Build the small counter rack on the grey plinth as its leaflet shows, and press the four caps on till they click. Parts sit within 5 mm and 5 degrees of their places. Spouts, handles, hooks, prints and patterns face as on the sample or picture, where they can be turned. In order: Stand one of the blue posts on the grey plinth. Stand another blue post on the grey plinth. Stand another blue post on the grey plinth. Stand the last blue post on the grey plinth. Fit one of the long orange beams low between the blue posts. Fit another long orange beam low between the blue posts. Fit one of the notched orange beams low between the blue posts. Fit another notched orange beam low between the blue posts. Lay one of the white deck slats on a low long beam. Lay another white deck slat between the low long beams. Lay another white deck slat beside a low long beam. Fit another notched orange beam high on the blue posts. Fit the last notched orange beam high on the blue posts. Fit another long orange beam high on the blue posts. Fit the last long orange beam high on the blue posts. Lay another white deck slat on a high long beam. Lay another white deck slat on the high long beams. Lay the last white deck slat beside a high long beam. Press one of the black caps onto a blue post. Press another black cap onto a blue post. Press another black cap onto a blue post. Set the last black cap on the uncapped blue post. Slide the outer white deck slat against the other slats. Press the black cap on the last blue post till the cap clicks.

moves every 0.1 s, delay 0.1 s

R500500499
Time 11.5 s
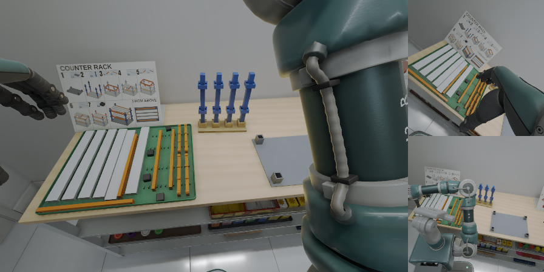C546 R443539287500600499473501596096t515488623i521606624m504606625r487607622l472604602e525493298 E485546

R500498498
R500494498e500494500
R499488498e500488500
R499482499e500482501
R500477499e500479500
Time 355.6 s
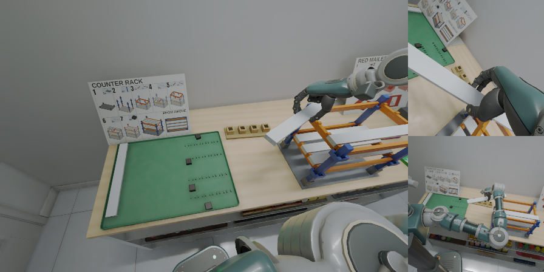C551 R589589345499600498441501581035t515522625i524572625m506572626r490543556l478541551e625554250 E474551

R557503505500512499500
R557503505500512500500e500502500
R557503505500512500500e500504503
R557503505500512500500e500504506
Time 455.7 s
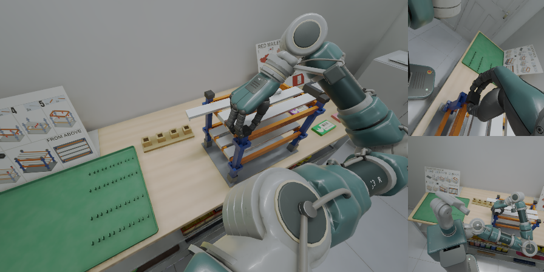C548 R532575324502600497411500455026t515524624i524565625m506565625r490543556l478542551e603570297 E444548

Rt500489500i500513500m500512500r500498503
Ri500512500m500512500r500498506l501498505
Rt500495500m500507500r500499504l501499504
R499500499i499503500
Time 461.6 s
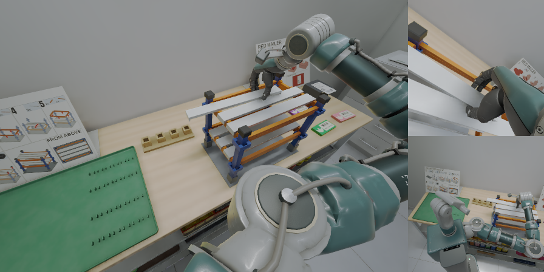C548 R553579373508600498465504593037t515519624i523571626m506571626r490540566l478540559e607552289 E444548

Rt501512498i500496499m500496498r500500497l501500498
Rt501515497i499494499m500494498
R498499499r500500497l501500497
R498498499t501514497i499492498m500493498r500500497
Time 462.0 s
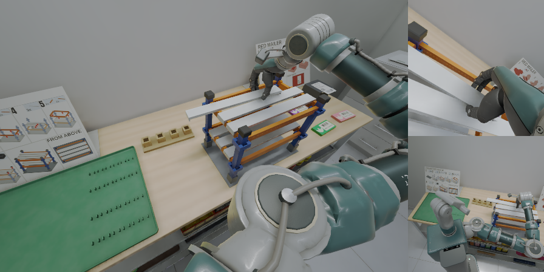C548 R553579373508600498465504593035t515521624i523571625m507571625r490540563l479540557e607552289 E444548

R498497499501500499500r500500497l500500498
R498497500501500498500r500500497l500500498
R498497499m499493498r500500497l500500498
hold
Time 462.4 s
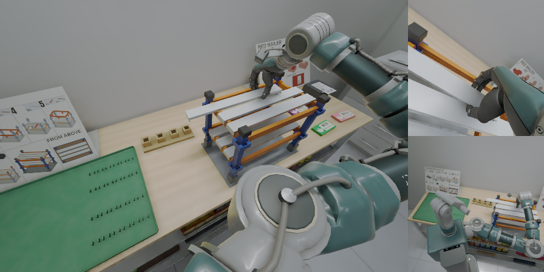C548 R553578373510600499465504593035t515521624i523571625m507571625r490540560l479540554e607552289 E444548

R499499499r500501498l500501498
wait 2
Rt500514497i500493499r500501499l500501499
R499499501
R501499504500498500500
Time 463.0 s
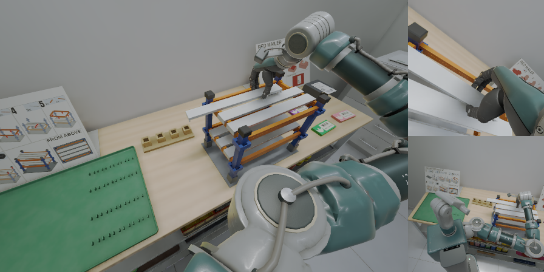C548 R553578373510600499465504593035t515521624i524571625m506571625r490541557l478541552e607552289 E444548

R505499508501496501500r499501499
R509500511501495501500
R513500514500495501500e499508506
R516500516499495501500
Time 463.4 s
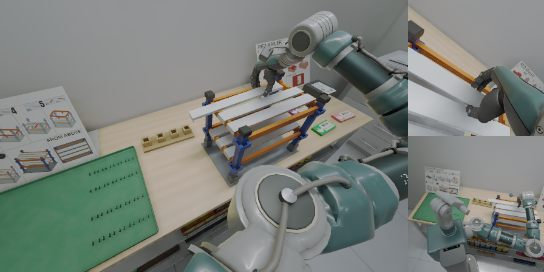C548 R556578376509600500461503592035t515521624i524570625m506571625r490542556l478542551e607552290 E444548

R518500517500495501500
R518500516500496501500
R517500513500497501500
R517501511500499501500
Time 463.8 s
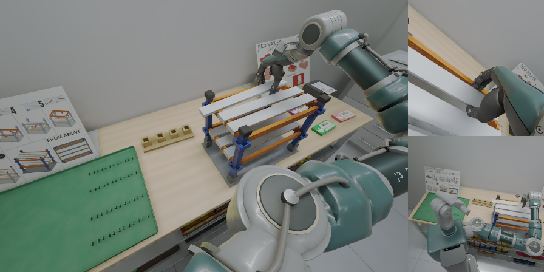C548 R564578383506600500454503589035t515521624i524571625m506571625r490542556l478542551e605554293 E444548

R515501509500500501500
R511501507500500501500
R507501504
R503501502
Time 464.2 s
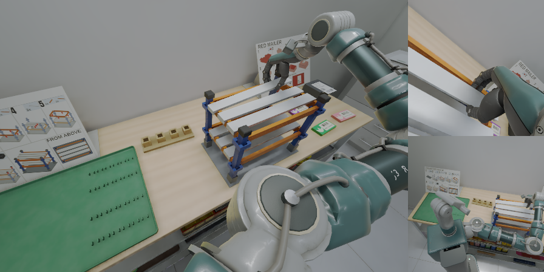C548 R569578387505600500453502588035t515521624i524571625m506571625r490542556l478542551e605555294 E444548

R501500500500500500500
hold
Rt502514497i499493498r500501499
hold
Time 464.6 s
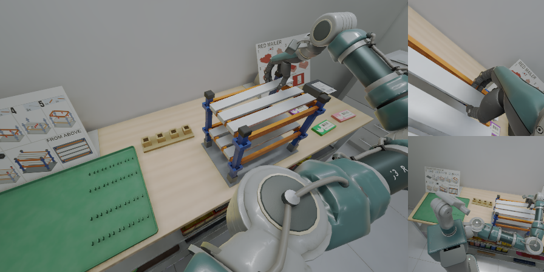C548 R570579388504600500453502588035t515521624i524571625m506571625r490542556l478542551e605555294 E444548

hold
R500501500499500501500
R501502500
R501503500499501502500
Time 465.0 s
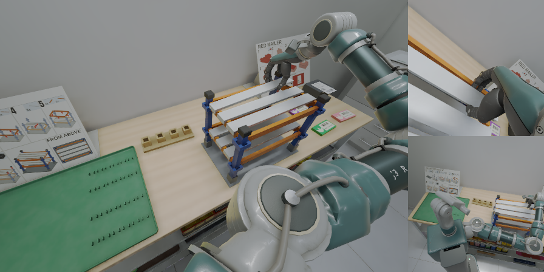C548 R570579388504600499453503588035t515521624i524571625m506571625r490543556l478542551e605555294 E444548

R500503500
R500503500499501502500
R499503499
R498503499499500501500
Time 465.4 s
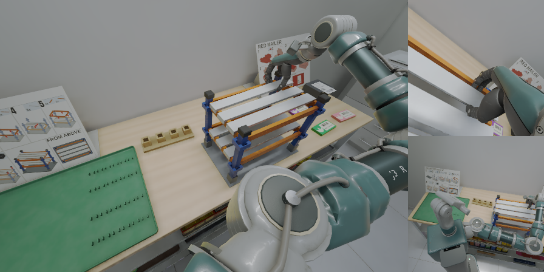C548 R571580388501600498454503589035t515521624i524571625m506571625r490543556l478542551e605556294 E444548

R498503499
R499501500500500501500
hold
hold
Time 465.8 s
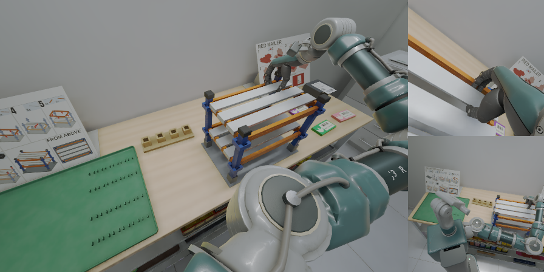C548 R571582388500600497454503589035t515521624i524571625m506571625r490543556l478542551e605556294 E444548

hold
Rt500507499i499496499m500496499
Rt499500500i500499500m500499500
Rt500499500i500501500m500501500
R498500499t500499500i500502500m500502500
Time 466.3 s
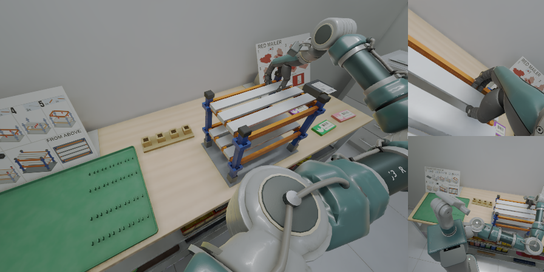C548 R571581388500600497454502589037t515519624i524571625m506571625r490543556l478542551e605556294 E444548

Rt500499500i500503500m500503500
Rt500498500
hold
Rt501497500i500501500m500501500
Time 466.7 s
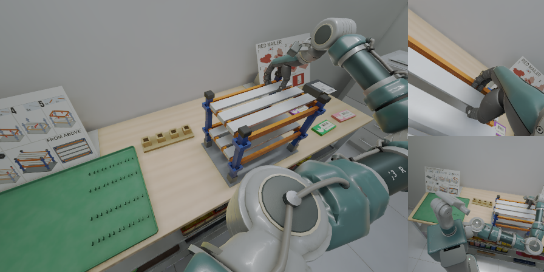C548 R571582388500600497454502589041t515518624i524574625m506574625r490543556l478542551e605556294 E444548

R499498499
R499494500
R498490500
R498486500
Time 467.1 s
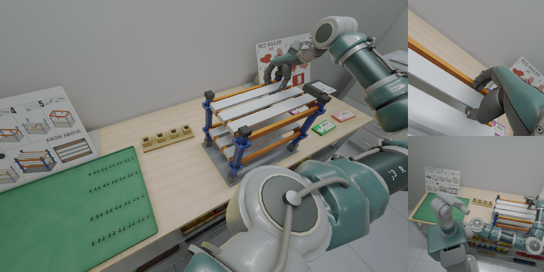C548 R571580388500600497454502589043t516517624i524575625m506575625r490543556l478542551e605556294 E444548

R498479499500499500500t500501500i500501500m500501500r500499504l500499502
R498469498r500499503l501498505
R495467493500496500500m500499500r500498509l501498508
R491474487500492500500t500505500i500497500m500497500l501499505
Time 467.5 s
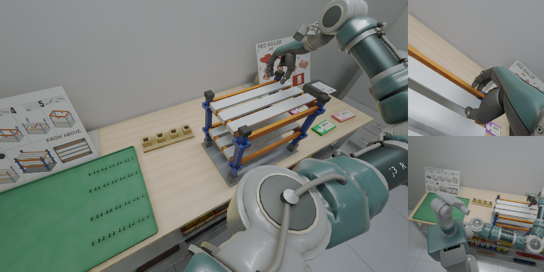C548 R571570388500600497453502588044t516517624i524575625m506576625r490542559l478540555e604553296 E444548

R488485482500487500500t499502500i500498500m500498500l500500503e499503503
R485493476500484500500t500503500m500499500l500500501e500508499
R482498473500481500500t500508499i500497500m500496499r500500499l500500499
R481499471500480499500t500501500i500499500m500499500r500500501l501500500
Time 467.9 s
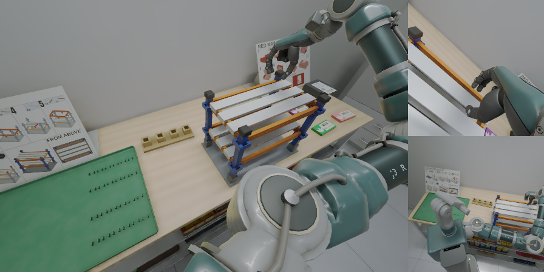C548 R565565378500600497434502575035t515522624i524573625m506572625r490540565l478539559e605555295 E444548

R481499471500480500500i500501500m500501500r500500501
R481498471500480500500l500500501
R481498472500480500500i500501500
R481499472500480500500t500499500
